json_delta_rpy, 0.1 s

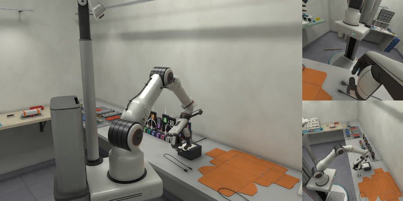R 477 264 899, 12 -32 -94, -98 -18 -7, 2, tips 24 49 154, 26 84 157, 8 62 105, -14 57 93, -30 56 85. Base. Camera -173 -920 1538, 34 91 -24, 94 -35 -1

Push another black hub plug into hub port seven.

{"arm": {"position": {"x": -0.5, "y": -1.0, "z": -20.3}, "rotation": {"roll": 0.1, "pitch": -0.1, "yaw": 0.1}}}
